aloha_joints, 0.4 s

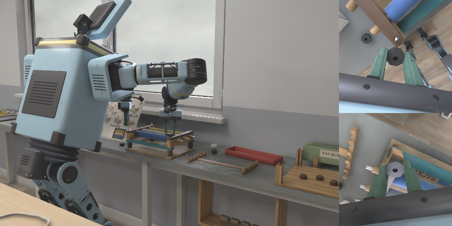R joints 122 60 -122 123 83 -69 26, 388 -287 894, 0 0 -100, -61 79 0, 29. L joints 107 15 -98 110 -96 82 42, 374 4 918, -1 0 -100, -80 -60 1, 29. Torso joints 457. Base. Camera -990 -1291 1274, 80 58 -16, 59 -81 1
[1.861, 0.261, -1.718, 1.913, -1.674, 1.440, 0.739, 0.26, 2.132, 1.046, -2.134, 2.155, 1.445, -1.197, 0.447, 0.26, 0.457, 0.000, 0.000, 0.000]

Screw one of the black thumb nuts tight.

[1.858, 0.252, -1.719, 1.894, -1.673, 1.439, 0.728, 0.00, 2.132, 1.047, -2.134, 2.155, 1.445, -1.197, 0.446, 0.00, 0.457, 0.000, 0.000, 0.000]
